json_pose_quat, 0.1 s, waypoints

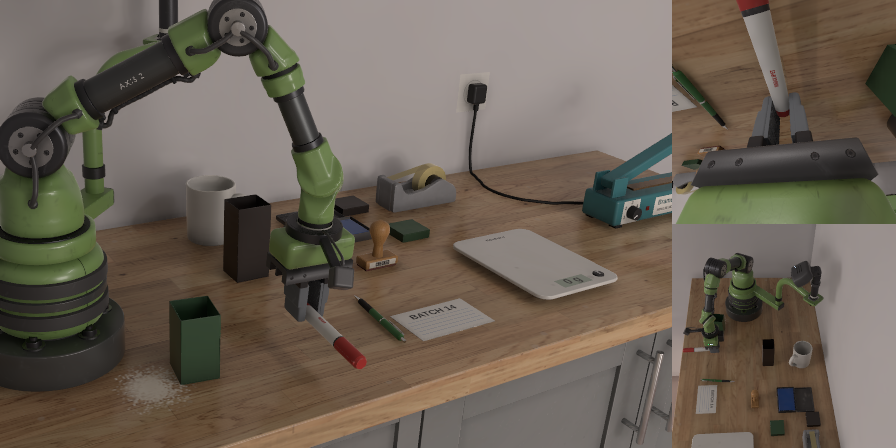R 291 116 60, -7 3 -100, -72 -69 3, 16. Camera 515 -860 580, -18 91 -38, 97 22 6
{"arm": {"position": [0.291, 0.116, 0.060], "rotation": [0.002, -0.919, 0.391, 0.038], "gripper": 0.016}}

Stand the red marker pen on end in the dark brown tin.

{"arm": {"position": [0.240, 0.187, 0.165], "rotation": [0.095, -0.876, 0.349, 0.319], "gripper": 0.011}}
